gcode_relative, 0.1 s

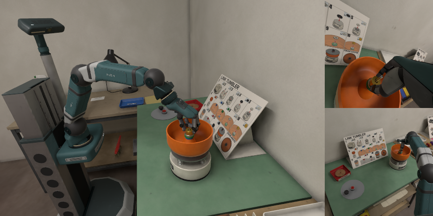R 635 -301 190, 8 9 -99, 78 -62 0, 14, tips 15 27 125, 16 67 125, 7 45 69. Camera 519 -872 575, 3 90 -44, 99 -7 -8

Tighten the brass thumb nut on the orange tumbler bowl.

G91 G1 X0.0 Y0.0 Z0.0 A0.0 B0.0 C0.0 S19.5
M100 (thumb) -2.8 -0.1 0.5
M100 (index) 2.6 0.4 0.1
